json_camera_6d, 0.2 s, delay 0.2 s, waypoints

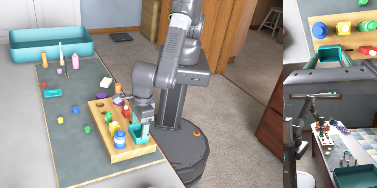R -8 125 910, -8 83 55, -40 -53 75, 77. Base. Camera 1400, 8 -83 -55
{"arm": {"position": [-0.008, 0.125, 0.910], "rotation": [-0.913, 0.161, -0.374, -0.400, -0.530, 0.748], "gripper": 0.077}, "base": [0.000, 0.000, 0.000]}

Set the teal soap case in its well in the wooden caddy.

{"arm": {"position": [-0.009, 0.137, 0.918], "rotation": [-0.913, 0.162, -0.374, -0.400, -0.530, 0.748], "gripper": 0.072}, "base": [0.000, 0.000, 0.000]}
